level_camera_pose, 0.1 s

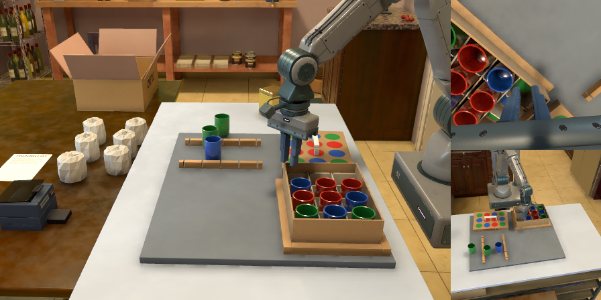R 149 500 995, -2 100 2, -71 -3 71, 17. Base. Camera 632, 0 43 90, 100 0 0
R537625499498600502429497571017 B500500500

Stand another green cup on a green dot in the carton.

R529625510498600501427498568017
